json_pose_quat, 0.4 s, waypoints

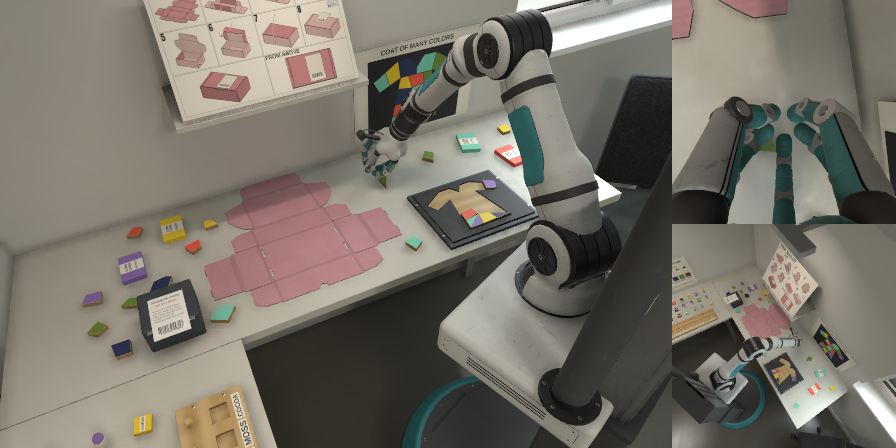R 684 -171 854, 46 17 -87, 10 -98 -14, 23, tips 0 -20 147, 18 -6 146, 11 15 146, -11 16 146, -18 -6 147. Base. Camera -94 657 1688, 55 -48 -68, -69 -72 -6
{"arm": {"position": [0.684, -0.171, 0.854], "rotation": [0.081, -0.966, -0.034, -0.242], "gripper": 0.023, "thumb": [0.000, -0.020, 0.147], "index": [0.018, -0.006, 0.146], "middle": [0.011, 0.015, 0.146], "ring": [-0.011, 0.016, 0.146], "little": [-0.018, -0.006, 0.147]}, "base": [0.000, 0.000, 0.000]}

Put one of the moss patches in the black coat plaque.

{"arm": {"position": [0.663, -0.181, 0.853], "rotation": [0.014, -0.986, -0.155, -0.054], "gripper": 0.034, "thumb": [0.000, -0.025, 0.147], "index": [0.024, -0.008, 0.146], "middle": [0.015, 0.020, 0.146], "ring": [-0.015, 0.020, 0.147], "little": [-0.024, -0.008, 0.147]}}
